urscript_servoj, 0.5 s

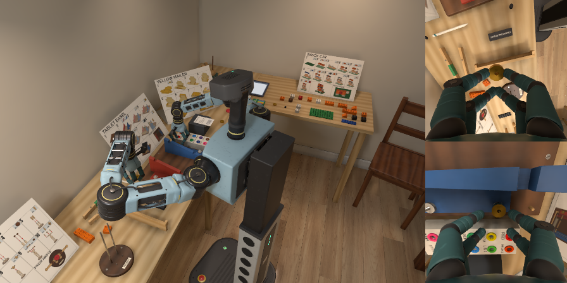R joints 85 35 -108 69 92 -69 19, 567 -238 68, 2 -2 -100, 96 26 1, 38, tips 18 -27 131, 19 27 131, -19 27 131, -19 -27 131. L joints 111 67 -105 122 99 -90 53, 401 249 248, 0 0 -100, -100 2 0, 19, tips 18 18 131, 19 -17 129, -19 -5 130, -19 5 130. Torso joints 717. Base. Camera -396 801 1212, 44 -63 -64, -81 -58 1
servoj([1.4881, 0.6035, -1.8889, 1.1975, 1.6112, -1.2022, 0.3357]) # right
rq_move(169) # right
set_thumb([0.018, -0.027, 0.131]) # right
set_index([0.019, 0.027, 0.131]) # right
set_middle([-0.019, 0.027, 0.131]) # right
set_ring([-0.019, -0.027, 0.131]) # right
servoj([1.9359, 1.1647, -1.8245, 2.1267, 1.7328, -1.5711, 0.9206]) # left
rq_move(212) # left
set_thumb([0.018, 0.018, 0.131]) # left
set_index([0.019, -0.017, 0.129]) # left
set_middle([-0.019, -0.005, 0.130]) # left
set_ring([-0.019, 0.005, 0.130]) # left
set_torso([0.717])
set_base([0.000, 0.000, 0.0000])

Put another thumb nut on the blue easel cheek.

servoj([1.6303, 0.9634, -1.9011, 1.7058, 1.5394, -1.2900, 0.4783]) # right
set_middle([-0.019, 0.026, 0.131]) # right
set_ring([-0.019, -0.026, 0.131]) # right
servoj([1.7515, 0.7216, -1.8913, 1.8626, 1.6395, -1.3454, 1.2535]) # left
rq_move(246) # left
set_thumb([0.018, -0.011, 0.116]) # left
set_index([0.019, 0.025, 0.099]) # left
set_middle([-0.019, 0.031, 0.098]) # left
set_ring([-0.019, -0.032, 0.099]) # left
set_torso([0.715])
set_base([0.000, 0.000, 0.0002])
